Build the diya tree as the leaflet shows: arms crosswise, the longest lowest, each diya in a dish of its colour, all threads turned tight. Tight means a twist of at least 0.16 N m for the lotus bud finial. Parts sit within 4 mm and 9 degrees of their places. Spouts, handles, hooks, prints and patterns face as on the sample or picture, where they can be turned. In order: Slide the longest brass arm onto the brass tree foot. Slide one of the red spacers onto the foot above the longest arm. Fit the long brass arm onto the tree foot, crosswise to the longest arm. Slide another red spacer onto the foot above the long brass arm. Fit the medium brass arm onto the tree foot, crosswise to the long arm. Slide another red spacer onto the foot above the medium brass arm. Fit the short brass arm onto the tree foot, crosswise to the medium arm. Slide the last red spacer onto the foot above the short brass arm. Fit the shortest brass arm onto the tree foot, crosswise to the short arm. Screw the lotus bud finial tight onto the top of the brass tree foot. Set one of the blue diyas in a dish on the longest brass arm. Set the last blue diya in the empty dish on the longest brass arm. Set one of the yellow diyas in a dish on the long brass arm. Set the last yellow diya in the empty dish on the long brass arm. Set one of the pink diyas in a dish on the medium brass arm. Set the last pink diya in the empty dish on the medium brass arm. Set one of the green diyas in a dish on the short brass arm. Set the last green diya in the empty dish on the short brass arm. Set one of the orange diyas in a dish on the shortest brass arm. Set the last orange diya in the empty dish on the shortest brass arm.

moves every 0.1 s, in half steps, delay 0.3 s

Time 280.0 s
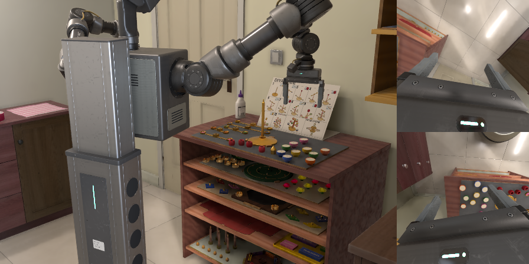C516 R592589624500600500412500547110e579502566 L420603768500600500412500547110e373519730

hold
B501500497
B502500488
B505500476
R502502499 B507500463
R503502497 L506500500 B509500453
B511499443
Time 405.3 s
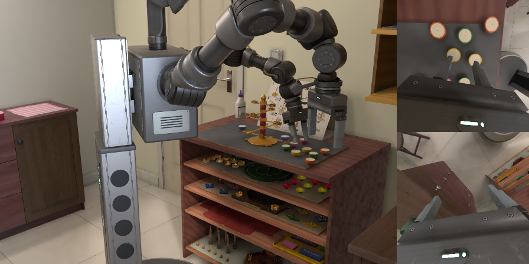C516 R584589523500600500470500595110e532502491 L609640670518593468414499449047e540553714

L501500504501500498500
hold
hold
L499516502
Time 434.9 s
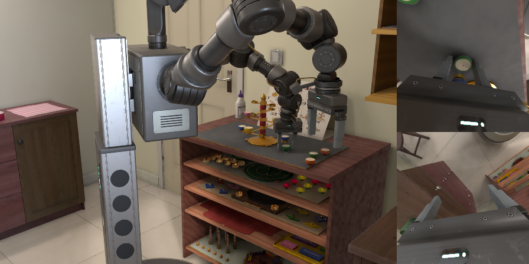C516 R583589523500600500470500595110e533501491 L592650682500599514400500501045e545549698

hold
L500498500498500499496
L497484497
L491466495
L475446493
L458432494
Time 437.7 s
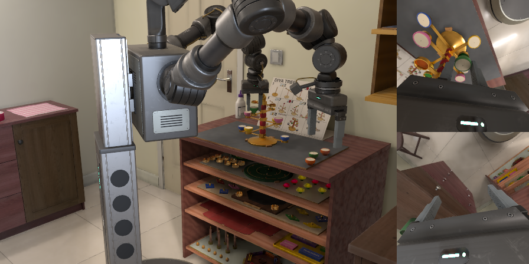C516 R583589523500600500470500595110e533501491 L560613702500599514400500500036e521519732

hold
hold
L500506500500500500511
hold
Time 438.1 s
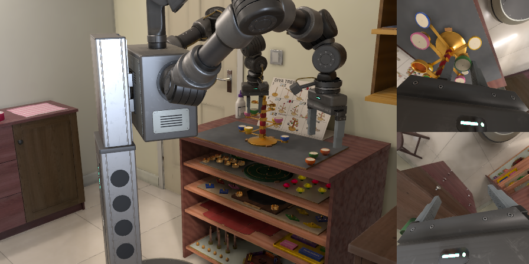C516 R583589523500600500470500595110e533501491 L560615702500599514400500500036e522520732

hold
hold
L498494499
L499474489
L502456478
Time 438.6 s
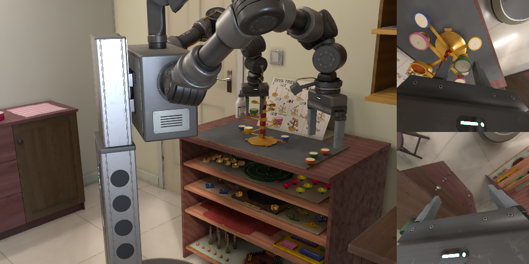C516 R584589523500600500470500595110e533502491 L560616702500599514400500500047e522520732

L514454465496498501500
L529468456492492500500
L553498444485486500500
L574526438480480498500
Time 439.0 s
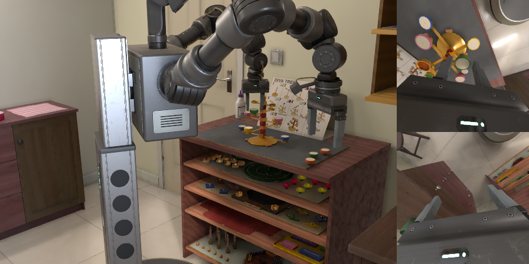C516 R583589523500600500470500595110e533501491 L560609698500599513400500500047e521517730

L585546435476476497500
L589552436476476497500e545558465
L588556438476476495500e544560463
L588556438477476493500
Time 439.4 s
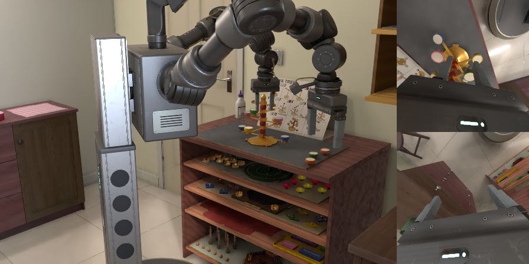C516 R583589523500600500470500595110e533501491 L573612686500600501401500487047e528522723

L588558440477476492500
L590558438476476491500
L590558438476476489500
L588558440478476490500
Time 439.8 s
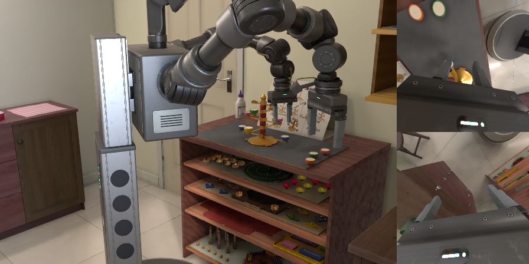C516 R583589523500600500470500595110e533501491 L590623674504599486404499472047e537535715

L582560444480478488500
L574558450482480489500
L556550464486484492500
L536538477491490493500
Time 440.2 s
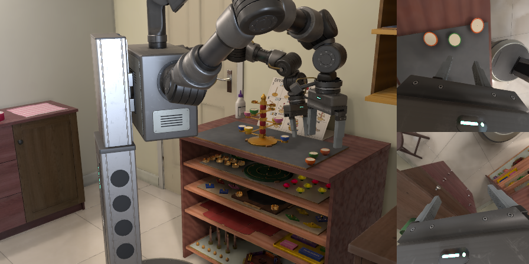C516 R583589523500600500470500595110e533501491 L607634662512595473410499457047e543549705

L518522488
L505508497499498498500
hold
hold
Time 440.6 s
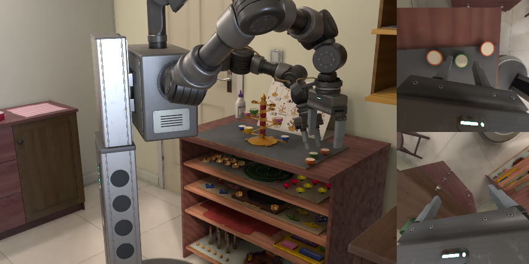C516 R584589523500600500470500595110e533501491 L615642657518593468413500451047e545558699

L500500500
L500508500
L500522500
L500536500
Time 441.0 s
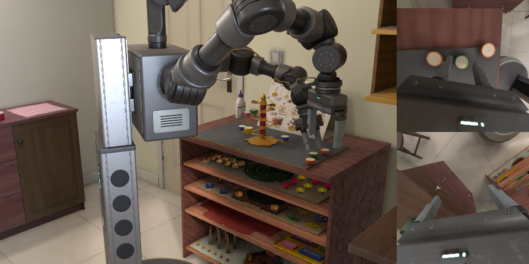C516 R584589523500600500470500595110e533501491 L615642657519593467413500450047e545558699

L500538500
L501530498
hold
L500504500
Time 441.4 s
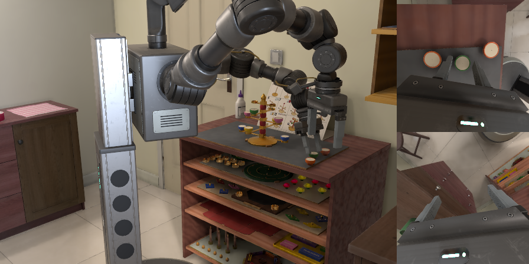C516 R584589523500600500470500595110e533501491 L615647657519593467413500450047e545562698

hold
L499500502500500500486
hold
hold
hold
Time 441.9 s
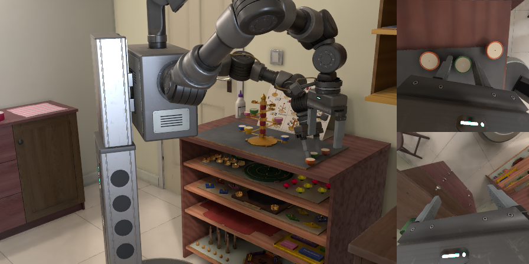C516 R583589523500600500470500595110e533501491 L615649657519593467413500450047e545563697

L498486506
L496460513500500500496
L491436531
L482422555
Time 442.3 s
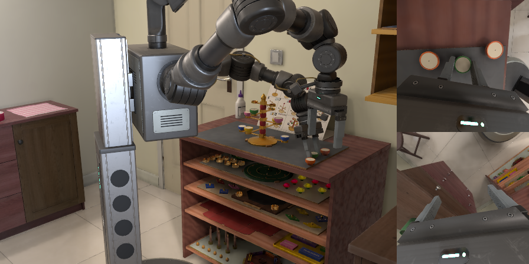C516 R584589523500600500470500595110e533501491 L615649657519593467413500450037e545563698

L474422578502500501500
L470426589
L470432591
L469434593
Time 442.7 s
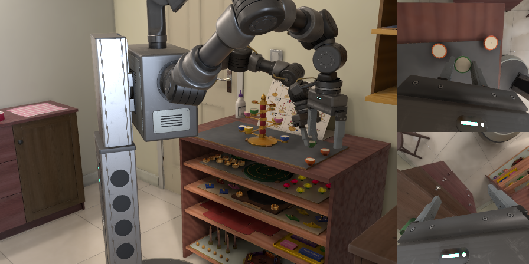C516 R584589523500600500470500595110e533501491 L612635666519593468413501450036e542553710

L469436595501502502500
L468438597
L466442598
L464446598
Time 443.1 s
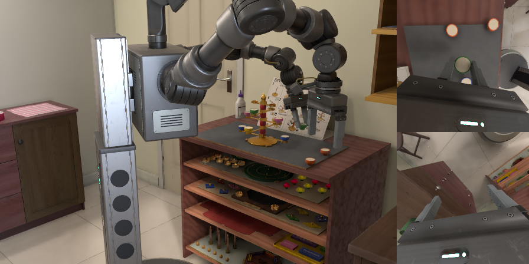C516 R584589523500600500470500595110e533501491 L606622684519593468413501450036e534543724

L455454600
L447462597498500499500
L436474592
L433488583
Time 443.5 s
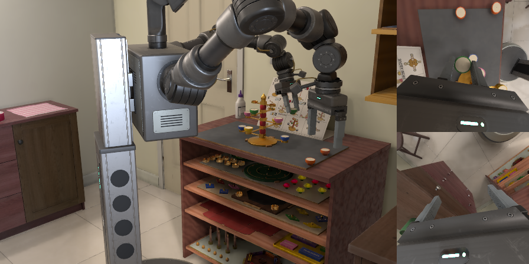C516 R584589523500600500470500595110e533501491 L599612704518593469413500451036e525535736

L438500565
L454510545
L472510525500500500500
L488506511
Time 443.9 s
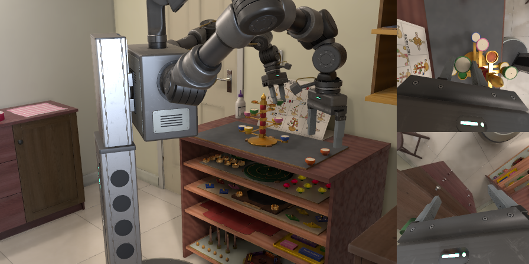C516 R583589523500600500470500595110e533501491 L587609720519593468413500451036e512533749

hold
hold
hold
L500510500
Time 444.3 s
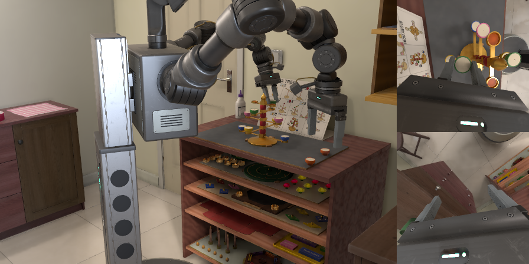C516 R583589523500600500470500595110e533501491 L583610724519593468413500451036e508534752

L500518500
L500524500
L500522500498498499500
L500516500
hold
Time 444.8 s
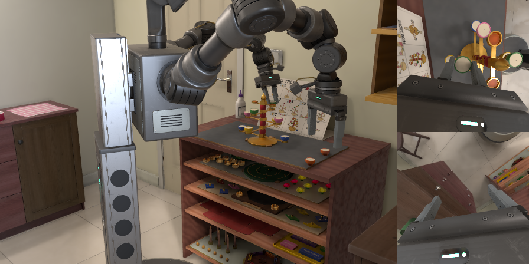C516 R583589523500600500470500595110e533501491 L583612723519593468413500451036e509535752

hold
hold
L498504499500500500511
hold
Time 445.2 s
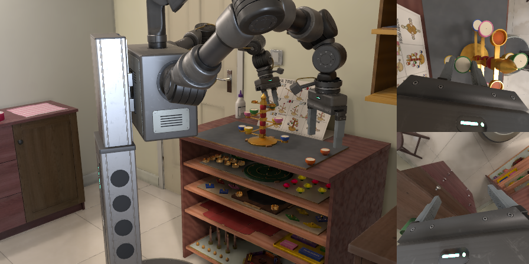C516 R583589523500600500470500595110e533501491 L583614723519592467413500450036e508537753

hold
hold
L501494498
L505474491
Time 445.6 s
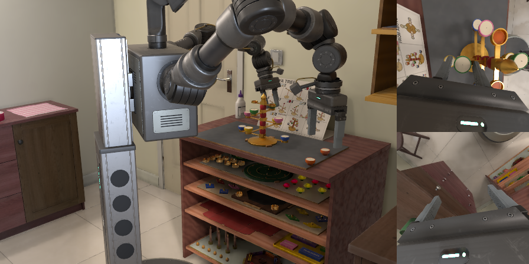C516 R583589523500600500470500595110e533501491 L583615723519592467413500450047e508537753

L514454481
L528452466500498500500
L542466454500492500500
L561496440498486499500
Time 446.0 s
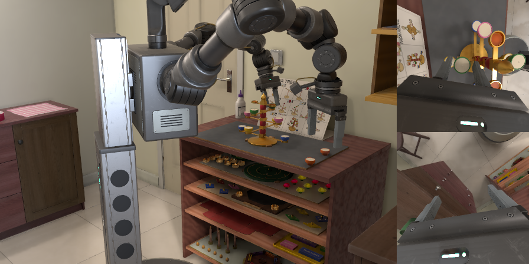C516 R583589523500600500470500595110e533501491 L584611722519592467413500450047e509535752

L574522430496480499500
L577542420495478496500
L575548417495476495500
L570552416495476495500
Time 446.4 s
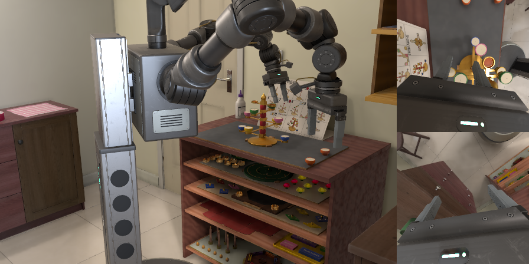C516 R583589523500600500470500595110e533501491 L595608711522592468418500443047e518535744

L568554415495474495500
L566558415495476495500
L566560415495476495500
L563562416496476493500
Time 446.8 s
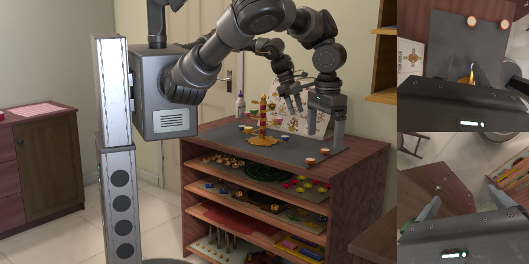C516 R583589523500600500470500595110e533501491 L609618695529590469428500431047e529544733

L563564418496476493500
L559564423496478493500
L553560430497480495500
L539552449499484496500
